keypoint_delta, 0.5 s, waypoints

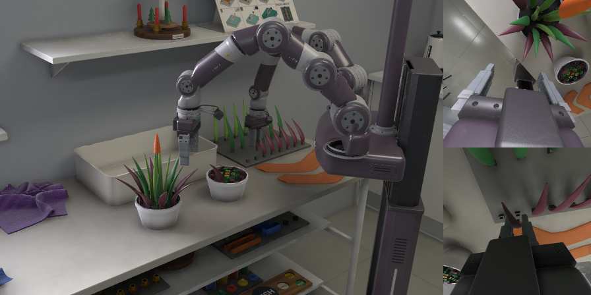R 163 836 2055, -1 100 1, 78 0 62, 22. L -84 638 1459, 0 100 0, 20 0 98, 94. Base. Camera 922, 1 39 92, 100 -2 0

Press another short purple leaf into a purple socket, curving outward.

R498484494517500515482500489 L500500500 B500500500
